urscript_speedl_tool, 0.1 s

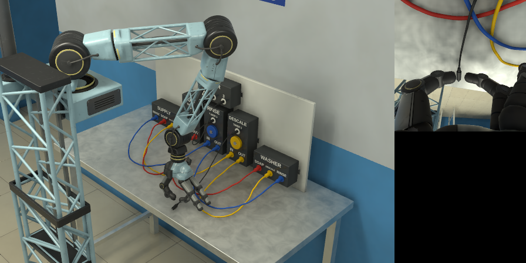R -82 1352 1881, -2 99 -16, 86 -6 -51, 17, tips 0 -21 157, 30 124 157, 0 19 160, -30 125 157. Camera 1382, 0 48 88, 100 0 0

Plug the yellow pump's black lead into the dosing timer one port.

speedl(in_tool([0.015, -0.005, 0.062, 0.00, 0.00, 0.00]), a=5)
rq_move(227)
set_thumb([0.000, 0.000, 0.000])
set_index([0.000, 0.000, 0.000])
set_middle([0.000, 0.000, 0.000])
set_ring([0.000, 0.000, 0.000])
